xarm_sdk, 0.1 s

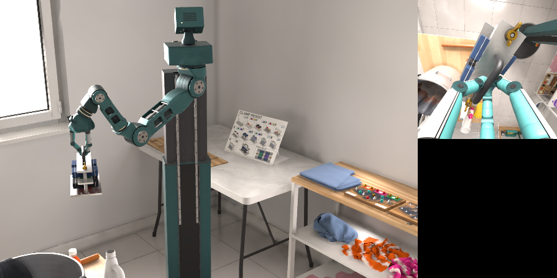R 313 -485 539, 0 1 -100, -2 100 1, 0, tips 0 -8 153, 5 3 152, -6 3 151. Base. Camera 2435 -417 1288, -93 19 -32, 21 98 0
arm.set_servo_cartesian([313.1, -484.8, 539.0, 179.4, -0.1, -178.8])
arm.set_gripper_position(0)
arm.move_thumb(0.0, -8.0, 153.5)
arm.move_index(5.3, 3.1, 151.9)
arm.move_middle(-5.6, 3.2, 151.2)
base.move(0.0, 0.0, 0.0)

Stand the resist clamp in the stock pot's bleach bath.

arm.set_servo_cartesian([311.7, -481.7, 550.4, 179.9, 0.1, -178.8])
arm.set_gripper_position(161)
arm.move_thumb(0.0, 17.6, 136.4)
arm.move_index(-22.1, -12.6, 128.6)
arm.move_middle(20.5, -11.3, 129.1)
base.move(43.1, -0.5, -1.3)
